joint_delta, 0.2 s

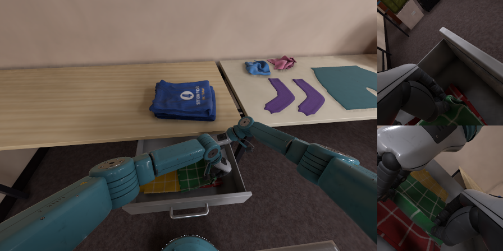R joints 55 29 -67 51 117 -60 -96, 513 -151 707, 0 24 -97, 1 97 24, 0, tips 16 41 123, 19 55 125, 5 55 124. L joints 59 -12 -85 55 60 -58 -25, 399 -150 708, 0 24 -97, 0 97 24, 0, tips 15 -40 123, 19 -55 125, 5 -54 124. Torso joints 278. Base. Head -6 49. Camera 158 -8 1330, 66 -7 -75, -10 -99 0

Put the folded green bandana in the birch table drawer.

R500501505486503489487500t502521490i500484493m500493497 L499480501471501506491500t504479490i500516493m500506497 B500500500
